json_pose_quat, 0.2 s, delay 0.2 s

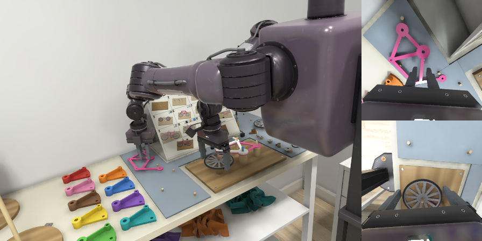R 371 103 872, 0 0 -100, 99 11 0, 110. L 638 264 846, 0 0 -100, -71 -71 0, 24. Base. Camera -305 587 1376, 81 -44 -37, -52 -84 -13
{"right": {"position": [0.371, 0.103, 0.872], "rotation": [0.001, -0.666, -0.746, 0.002], "gripper": 0.110}, "left": {"position": [0.638, 0.264, 0.846], "rotation": [0.001, 0.923, -0.384, 0.000], "gripper": 0.024}, "base": [0.000, 0.000, 0.000]}

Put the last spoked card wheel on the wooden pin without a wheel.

{"right": {"position": [0.379, 0.089, 0.892], "rotation": [0.000, -0.676, -0.737, 0.003]}}
